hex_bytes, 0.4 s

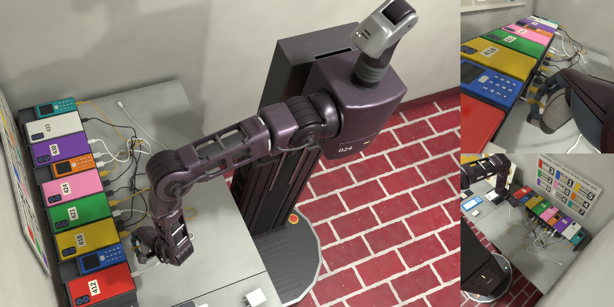R -97 1356 514, -40 90 -17, -36 1 93, 0, tips 15 30 90, 16 46 92, 5 38 53, -9 36 47, -18 35 42. Base. Camera 1450, 11 84 53, 99 -12 0

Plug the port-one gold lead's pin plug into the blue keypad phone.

8258048127B5723888FFF800800800800800800800800800800800800800800800800800800
